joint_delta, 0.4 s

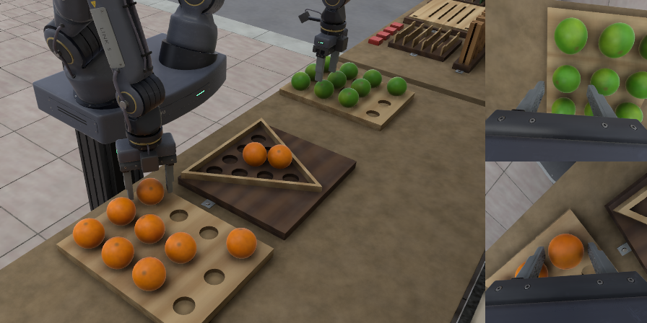R joints -5 32 -24 129 -23 17 40, 332 -276 48, 0 0 -100, 56 83 0, 70. L joints 21 24 -7 112 -25 38 -7, 377 378 97, 0 0 -100, -1 100 0, 70. Torso joints 543. Base. Camera 952 -806 701, -48 66 -58, 79 61 3

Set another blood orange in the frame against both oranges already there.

R500499500500500501500481 B500500500
